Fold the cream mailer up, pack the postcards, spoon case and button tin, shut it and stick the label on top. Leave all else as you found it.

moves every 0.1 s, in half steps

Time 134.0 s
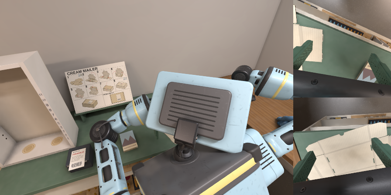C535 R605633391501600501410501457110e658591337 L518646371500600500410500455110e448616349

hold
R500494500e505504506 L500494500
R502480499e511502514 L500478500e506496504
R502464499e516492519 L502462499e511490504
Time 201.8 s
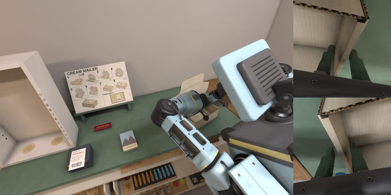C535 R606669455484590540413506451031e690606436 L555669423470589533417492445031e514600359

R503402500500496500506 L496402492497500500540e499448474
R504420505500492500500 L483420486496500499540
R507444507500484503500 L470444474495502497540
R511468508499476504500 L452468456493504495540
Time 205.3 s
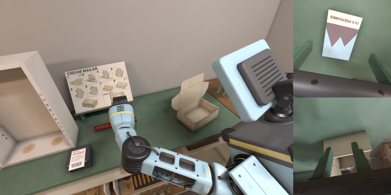C535 R631659468447579468552500414037e712620430 L459661392497600501406497467110e484608317

L497572510499500494500
L498586513
L499588509500500497500
L500576503e499526512
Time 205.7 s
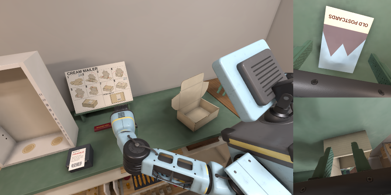C535 R631659468447579468552500414037e712620430 L459678394500600500406500467110e484616321

L500546500
L500522500
hold
hold
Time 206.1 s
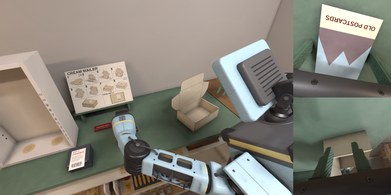C535 R631659468447579468552500414037e712620430 L459685394500600500406500467110e484618322

L500500500500500500471
hold
hold
hold
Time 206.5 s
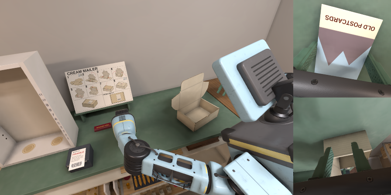C535 R631659468447579468552500414037e712620430 L459685394500600500406500467090e484618322

hold
hold
L500476500
L500450500
L500418500
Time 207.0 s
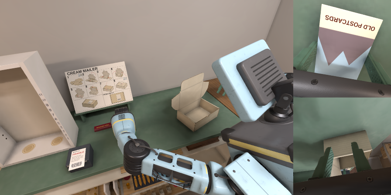C535 R631659468447579468552500414037e712620430 L459680394500600500406500467090e484616321

L502400501
L513400502500504500500e507456497
L529418504500508500500e506460495
L552442503500514500500e503468492
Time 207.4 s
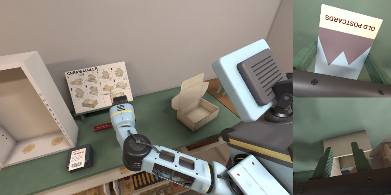C535 R631659468447579468552500414037e712620430 L462660394500600500405500469090e485608320

L574462503498520499500
L593482504498526499500
L606494506501528498500
L610498507501530498500
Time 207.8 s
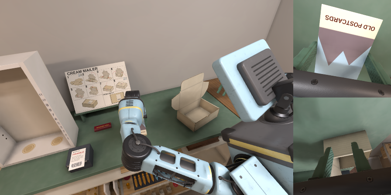C535 R631659468447579468552500414037e712620430 L477655395500600500401500484090e485605318

L613498507500530500500e506486509
L613498507500530500500e508484516
L612498508500530497500e511484523
L609498509500530497500
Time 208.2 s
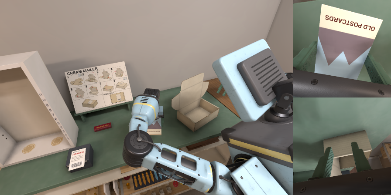C535 R631659468447579468552500414037e712620430 L504655396500600500400500509090e487602321

L610498511501532498500
L608500518500530500500
L602502529498530499500e530486561
L598504542498530499500e540488572
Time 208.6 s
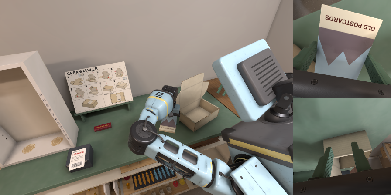C535 R631659468447579468552500414037e712620430 L527655400500600500405500531090e491600331

L596504555501530498500e548492581
L594504562501530498500e554498583
L589504561500530500500e559500579
L591504562500530500500e567504579
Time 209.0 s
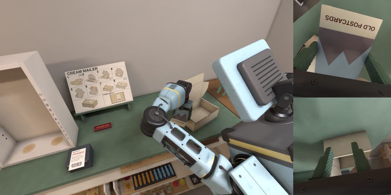C535 R631659468447579468552500414037e712620430 L545656410500600500413501549090e503599349

L591504565503530500500e571502573
L590504564503530500500
L590506564500530500500
L591504565500528500500
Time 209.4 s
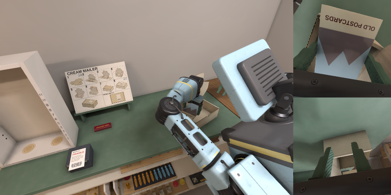C535 R631659468448579468552500414037e712620430 L568657425500600499428501570090e520601364

L590506564502528501500e597514557
L590504564503530500500e601512547
R500500500 L585504560503528500500e603518541
L552502537502518501500e569514524
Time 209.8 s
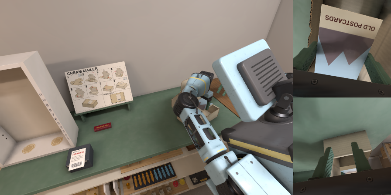C535 R631659468447579468552500414037e712620430 L585658437501600500443501582090e542605375

L516500512e523504506
Le498498499
hold
hold
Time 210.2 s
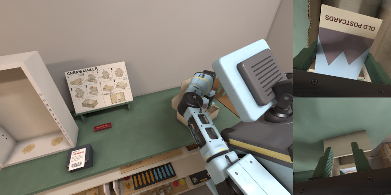C535 R630659468447579468552500414037e712620430 L589658440500600500447500585090e545605376

hold
L499516502
L497536500
L497560500498500499500
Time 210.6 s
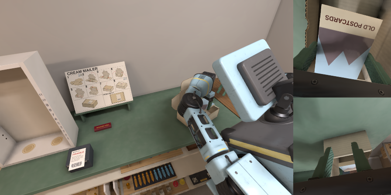C535 R631659468447579468552500414037e712620430 L589661440500600500447500585090e545607377

L496574499e492532504
L496576499
L498568499
L498558499
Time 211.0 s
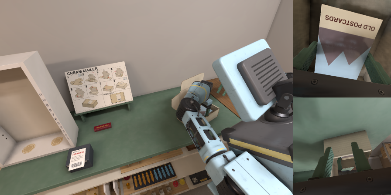C535 R631660468447579468552500414037e712620430 L588678440500600499447501585090e544615378

L500548500
L500528500
hold
hold
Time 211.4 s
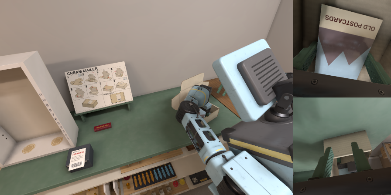C535 R631659468447579468552500414037e712620430 L588684440500600500447500585090e543619378

L500502500498500499514
hold
hold
hold
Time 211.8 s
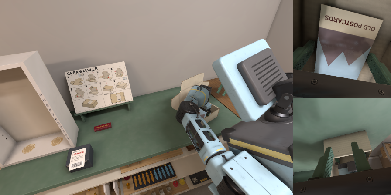C535 R631660468447579468552500414037e712620430 L588684440500600499447501585104e544619378

L500476500
L500436500
L497406500e497446493
L498400499e503444492
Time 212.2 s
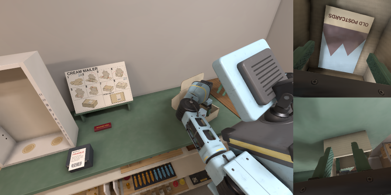C535 R631659468447579468552500414037e712620430 L588673440501600499447501585104e543613377

L491410496502500497460e488448486
L479428488505500493460
L461448479507500490460
L446466469508500486460
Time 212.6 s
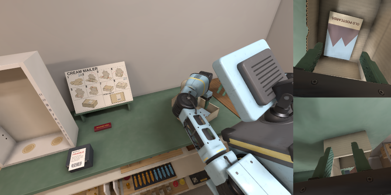C535 R631659468447579468552500414037e712620430 L584657438505600503447500585067e536604373

L431486459511498481470
L421502452513500478500e374512428
L417508448515500476500e377524418
L415510447514500473500e385530406
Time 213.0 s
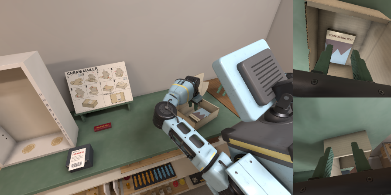C535 R631659468447579468552500414037e712620430 L567655428520597513447500585037e510606359

L415510447513500475500
L413510446513500475500
L417510448515500476500
L415510450515500476500
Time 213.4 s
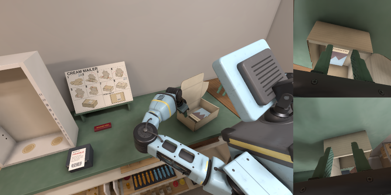C535 R631660468447579468552500414037e712620430 L549657417537590523447500585037e491615337

L415510450515500476500e450540391
L415510447515500476500e462534392
L436508459511500481500
L469504481
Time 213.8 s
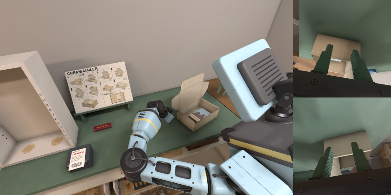C535 R631659468447579468552500414037e712620430 L531659407551579533447500585037e482623315

L494502498
hold
hold
hold
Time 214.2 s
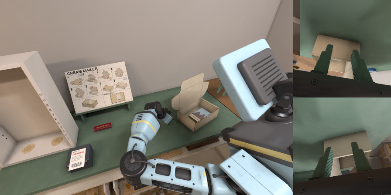C535 R631660468447579468552500414037e712620430 L531659407552579533447500585037e482623314

L501500498 B500501499
R502500501 L504500498 B501502499
R502500501500498500500 L504500498 B501503498
R500500503 L504500498 B501504497
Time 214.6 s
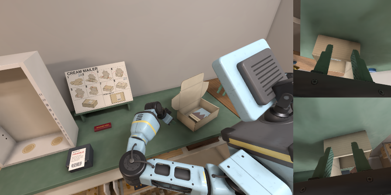C535 R631659468447579468552500415037e712620430 L531659406552579532447500585037e481623314

R502500501 L505500496501498498500 B502505496
R503500502500498500500 L508500496 B503506496
R505500503 L508500496500498500500 B503507495
R503500502500498500500 L508500496 B503508494
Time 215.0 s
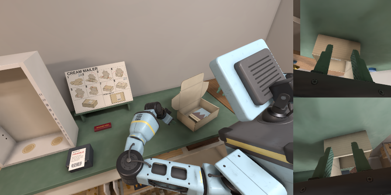C535 R631659469447579468552500415037e710620429 L531659407553579533447500585037e478623315

R506500502500498500500 L509500494500498500500 B503509494
R505500503500496500500 L512500493500496500500 B503510493
R504500505 L512500493 B503511492
R505500503500498500500 L512500493500496500500 B504511492
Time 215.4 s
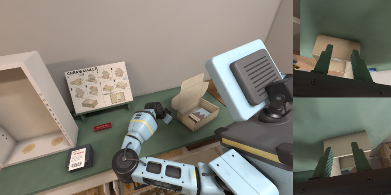C535 R631659468447579468552500415037e708620427 L531659407552579533447500585037e474623317

R507500504500496500500 L513500492 B505511492
R507500504500496500500 L515500491500496500500 B505512491
R504502505500496500500 L514500492 B505513490
R507500504500496500500 L515500491500496500500 B505514490
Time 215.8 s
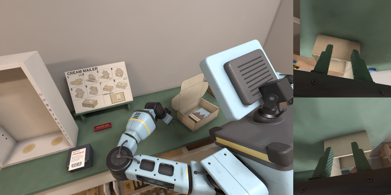C535 R631660469447579468552500414037e705620424 L531659407552579532447500585037e468623319

R507500504500496500500 L515500491500496500500 B505515490
R507500504500496500500 L518500490500496500500 B505515490
R507500504500496500500 L518500490500496500500 B505515489
R509500505500496500500 L518500490500496500500 B506516489
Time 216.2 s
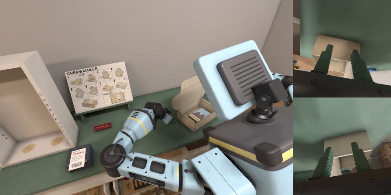C535 R631659468447579468552500414037e701621421 L531659406552579533447500585037e462623323

R508500507500494500500 L518500489500496500500 B506516488
R505500507 L518500489500494500500 B506516488
R508500507500496500500 L519500490 B506516488
R511500506500496500500 L519500490500496500500e500490500 B506516489
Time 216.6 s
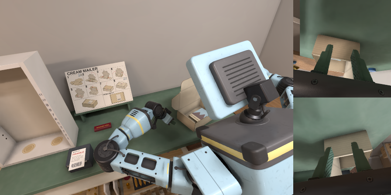C535 R631659469447579468552500414037e696621419 L531659407552579532447500585037e455622328

R509500505500494500500 L519500490501496498500 B506516489
R506500505500494500500 L519498490501494498500 B506516488
R506500505500496500500 L517500488 B506516488
R508500506501496498500 L519500489500496500500 B506516489
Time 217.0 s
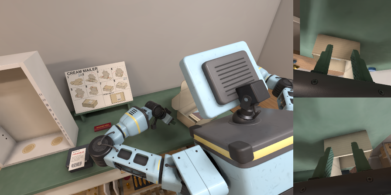C535 R631660469447579468552500415037e691621416 L531659407553578533447500585037e448621333

R508500506501496498500 L518500491500496500500 B506516489
R508500506500496500500 L518500491500496500500 B506515489
R509500504500496500500 L518500491500496500500 B505515489
R506500505500494500500 L518500490500496500500 B505515489
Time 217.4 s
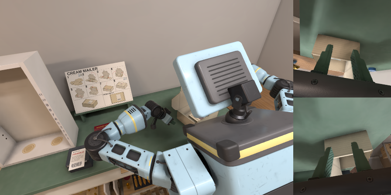C535 R631660469447579468552500414037e686621414 L531660407553579533447500585037e442620339

R506500505 L516498489500496500500 B505514490
R507500505500496500500 L515500491500496500500 B505513491
R508500506500496500500 L516500494500496500500 B505513491
R507500503500496500500 L514500493500496500500 B505513491
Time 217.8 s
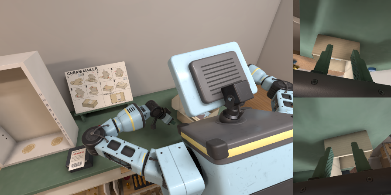C535 R631659469447579468552500415037e681621413 L531659407552579533447500585037e438620345

R506500502 L512500492500496500500 B504512491
R503500503500498500500 L512500492 B504511492
R505500504500496500500 L514500493500498500500 B504510493
R505502504 L511500494500496500500 B503509494
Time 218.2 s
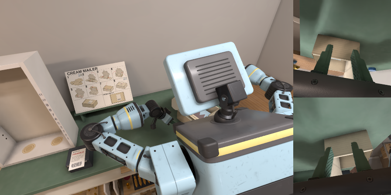C535 R630659469447579468552500414037e677621412 L530659407553579533447500585037e434619350

R503502503500498500500 L508500495 B503508494
R504500501500498500500 L508498495500498500500 B503507494
R506500502 L508498496 B502506495
R503500503500498500500 L507500498 B502506496
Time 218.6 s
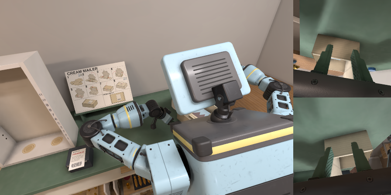C535 R631660469447579468552500414037e674621411 L531659407552579532447500585037e432619354

L506500496500498500500 B502505497
R500498500 L503500497 B501504498
R502500501 L503500499e500490500 B501502498
Le502490501
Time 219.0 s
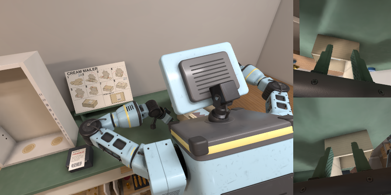C535 R630659469447579468552500414037e673621411 L530659407552579533447501585037e431618356

Re500492500
hold
hold
L500500500
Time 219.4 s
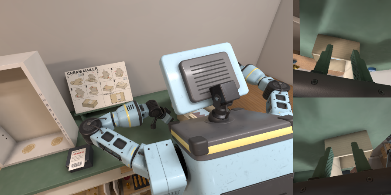C535 R630659469447579468552500414037e673620411 L531659407552579532447500585037e431618356

hold
hold
hold
L478500503499502502534
L451500506499504504500
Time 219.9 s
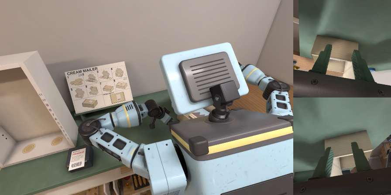C535 R631659469447579468552500414037e673620411 L529659407552579532447500585040e431618355

L422502511497504508500
L402502514495506509500
L392502517495508509500
L390504516495508509500
